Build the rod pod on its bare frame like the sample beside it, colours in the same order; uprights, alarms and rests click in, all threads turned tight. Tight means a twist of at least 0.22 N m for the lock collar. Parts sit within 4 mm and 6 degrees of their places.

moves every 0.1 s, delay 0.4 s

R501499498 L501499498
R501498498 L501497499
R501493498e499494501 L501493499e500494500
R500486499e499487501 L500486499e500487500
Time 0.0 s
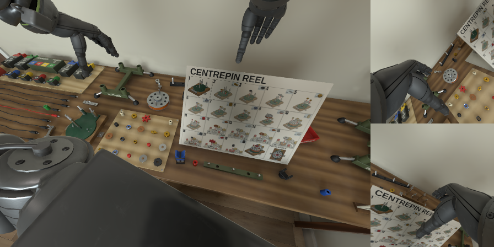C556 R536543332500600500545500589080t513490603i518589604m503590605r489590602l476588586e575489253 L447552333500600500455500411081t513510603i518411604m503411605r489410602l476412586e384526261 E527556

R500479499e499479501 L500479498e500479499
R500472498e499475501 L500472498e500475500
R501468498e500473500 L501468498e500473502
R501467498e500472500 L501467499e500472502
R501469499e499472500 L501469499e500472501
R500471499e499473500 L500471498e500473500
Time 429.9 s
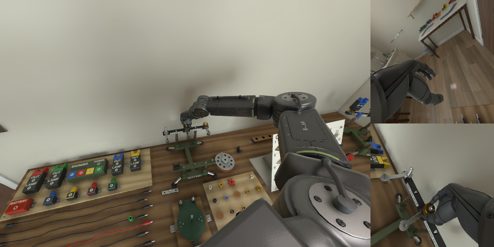C543 R502629383501600499442501581012t510522604i514556605m505537557r492534551l482533546e579562329 L302608231500600499582500558044t512489605i520433605m506432605r492466555l482467550e378549197 E470543

R501499499501519499500m500501498r499501499l500501499
hold
hold
hold
Rt504515496i501486496r500501499
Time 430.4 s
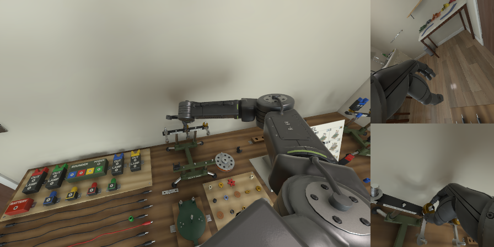C543 R502629383499600501514499599012t511522604i513556605m505537554r492533549l482534544e569566332 L302609231501600499582500558044t512489605i520433605m506432605r492466555l482467550e379549197 E470543

R501499500500495500500t501506499i500495499
R501499500500478500500t499500500i500501500r500499500
R501499499499458500500t500499500i501501500r500499501
R502500499499443500500t500498500i501501500e531491489
R502500499500436500500t500498500i501501500
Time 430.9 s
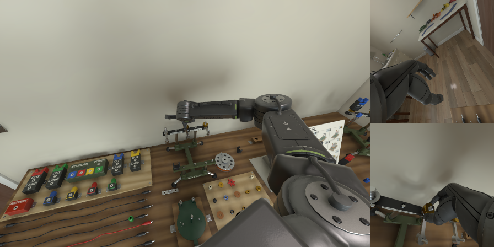C543 R502629383500600501517499598013t512522604i513556605m505538553r491535548l482535543e568566333 L302609231500600499582500558044t512489605i520433605m506432605r492466555l482467550e378549197 E470543

R502499499500436501500t500496500i500503500
R502499500500438501500
R502498501500441501500
R501498502501443502500
R500497501501441502500m500500501l500500501
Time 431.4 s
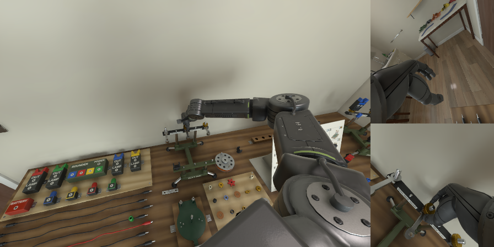C543 R502630383502600499455501589017t512519605i514560606m505538553r492534548l482535543e576564330 L302609231501600499582500558044t512489605i520433605m506432605r492466555l482467550e378549197 E470543

R500498500500440502500m500499503r500500502
R499498499500453503500m500499506l500498504
R499498498m500499506r500501504l500499503
Rm500500505r500500503
Rt501501500m500500503l500500501
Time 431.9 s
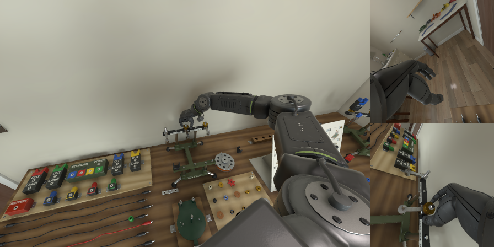C543 R503630383502600500404502526021t512516605i513562606m505538553r492534548l482535544e577564329 L302609231500600499582500558044t512489605i520433605m506432605r492466555l482467550e378549197 E470543

Rm500500502r500500502l500500501
Ri499500500r500500502l500500501
Rm500500501l501500501
Rt500503500i499498500r500500502l501499502
Rt500506500i500494500
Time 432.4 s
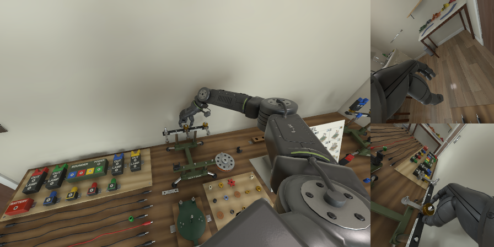C543 R502629383500600500400500494020t512516605i513562606m505537561r492534553l481534547e571568331 L302609231500600499582500558044t512489605i520433605m506432605r492466555l482467550e379549196 E470543

R501500499500501499500
Rt500505500i500494500
R501500500500504499500t501506499i501494499r500500499
R501501500500520500500t501512496i502487496m500500498r500500497l500500498e510492498
R502501500500540499500t502519494i503482494m500500497
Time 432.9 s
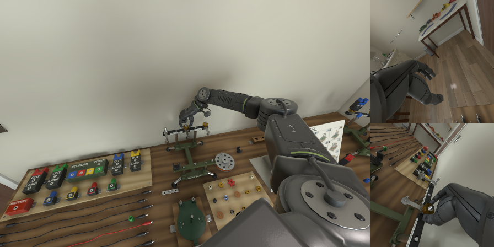C543 R502629383500600500400500494015t513520605i512559606m505537562r492534556l482533550e571568331 L302609231501600499582500558044t512489605i520433605m506432605r492466555l482467550e379549196 E470543

R502500499501554500500l501500498
R502500498501558501500i502483494m500500497r500500498l501501498
R501500498501558502500t503518495i502482494r500500498
R500500499500559502500m500500497r500500498l500500498
R500499500501562501500
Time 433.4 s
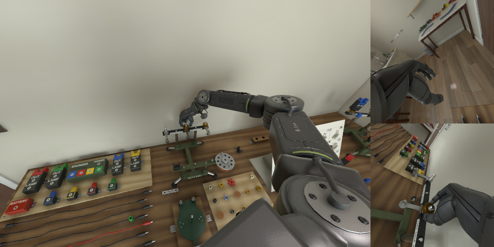C543 R502629383502600500402502521012t512522604i513556605m505537560r492534553l482533548e574565330 L302608231501600499582500558044t512489605i520433605m506432605r492466555l482467550e379549197 E470543

R500499500502565501500t505518495m500500497r500500498l500500498
R500499500502567501500
R500499500502565500500
R500499499501548500500m500501498r500501498l500501499
R500499499501528499500
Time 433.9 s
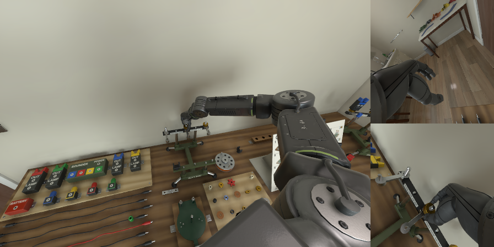C543 R502629383501600498450502587012t511522604i513556605m506537556r492534551l482533545e578561329 L302608231500600499582500558044t512489605i520433605m506432605r492466555l482467550e378549197 E470543

R501499499
hold
hold
hold
Rt505519494i503483494r500501499l500501499
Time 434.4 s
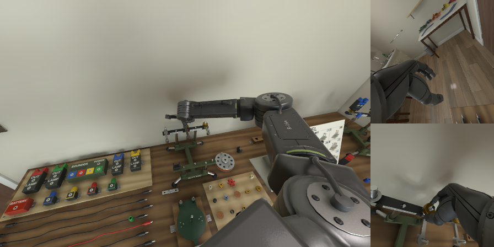C543 R502629383500600500517500599012t511522604i513556605m506538553r492535548l482535544e568565333 L302608231501600499582500558044t512489605i520433605m506432605r492466555l482467550e379549197 E470543

Rt504515496i502486496
Rt501506499i500495499l500499500
R501499499500497500500t500499500i499500500r500499501l500499501
R501499499500480500500t500499500i500501500
R501500499500460500500t500498500i500501500e525493492
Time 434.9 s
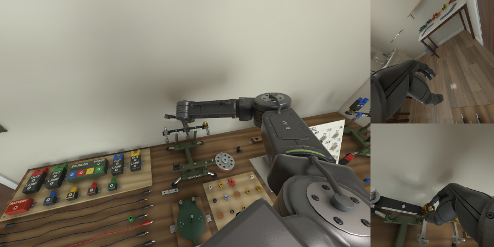C543 R502629383501600500518500598012t512522604i513556605m506538553r492535547l482535543e567565333 L302608231500600499582500558044t512489605i520433605m506432605r492466555l482467550e378549196 E470543

R502500499499444500500t500498500i500502500
R502500499499436501500t500496500i500503500
R503499499499436501500
R502498500500438502500t500498500
R502498501501441502500
R501498502501443502500
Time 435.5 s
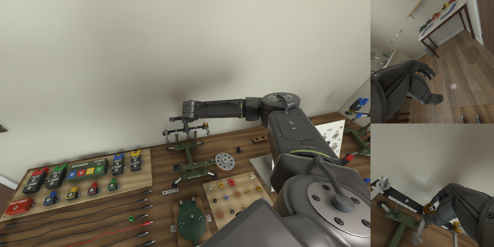C543 R502630383502600499484501599017t512519605i512559606m506538553r492534548l481534544e573564331 L302609231501600499582500558044t512489605i520433605m506432605r492466555l482467550e379549196 E470543

R501498502501441502500
R499498501500439502500
R499498499500451503500m500499504r500500503l501499502e472512510
Rt501500500m500500505l501498503
R500498498m500500505l501499504
